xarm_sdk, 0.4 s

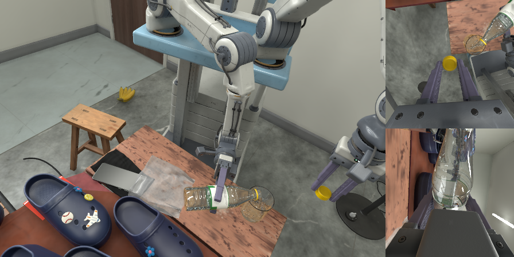R 717 192 812, 99 12 0, 1 -1 100, 57. L 665 405 957, 0 0 -100, -26 -97 0, 30. Camera 1042 178 1382, -69 -18 -70, -37 92 12
right.set_servo_cartesian([717.0, 192.2, 811.7, 90.2, -0.4, 97.1])
right.set_gripper_position(602)
left.set_servo_cartesian([664.6, 405.4, 956.5, -179.8, 0.1, -14.9])
left.set_gripper_position(323)

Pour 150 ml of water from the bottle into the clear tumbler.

right.set_servo_cartesian([716.2, 192.7, 815.2, 89.7, 0.8, 97.1])
right.set_gripper_position(574)
left.set_servo_cartesian([664.4, 405.3, 956.8, -179.8, 0.1, -14.9])
left.set_gripper_position(218)
